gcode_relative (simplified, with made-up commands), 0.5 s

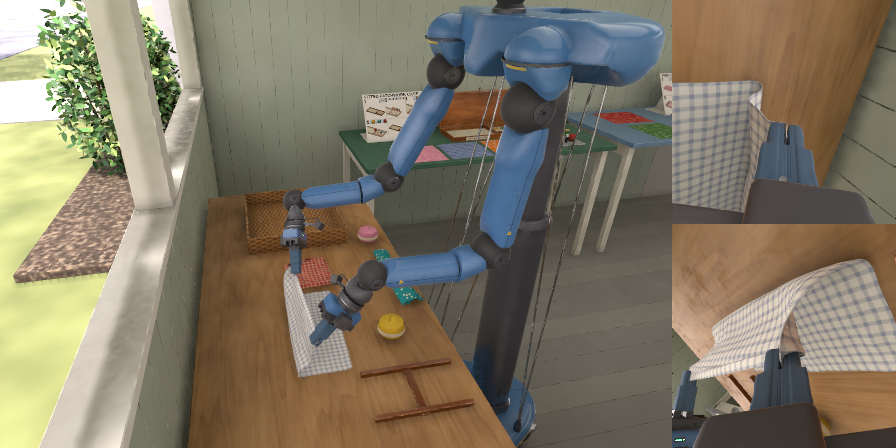R 583 -84 120, 11 65 -75, -39 -67 -63, 2. L 576 235 120, 64 -1 -77, 77 1 64, 2. Base. Camera 700 1114 929, -18 -86 -48, -98 21 -2

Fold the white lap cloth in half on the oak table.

T1 G91 G1 X-27.3 Y-1.8 Z-16.4 A-1.5 B-5.0 C13.2 S2.8
T2 G91 G1 X-27.7 Y-0.3 Z-17.1 A0.0 B0.0 C0.0 S4.4
